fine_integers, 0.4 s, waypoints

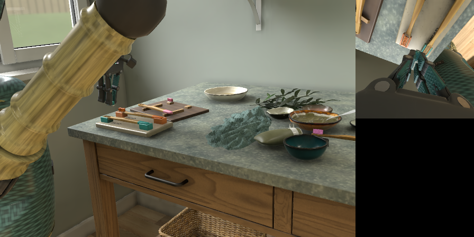R 397 33 90, -14 16 -98, -76 -65 0, 8. Camera 227 -1086 327, 32 90 -28, 93 -35 -6
39655,3287,8959,-27681,12653,2939,798

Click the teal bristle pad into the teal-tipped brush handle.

36157,3946,8973,-26515,14623,2910,35
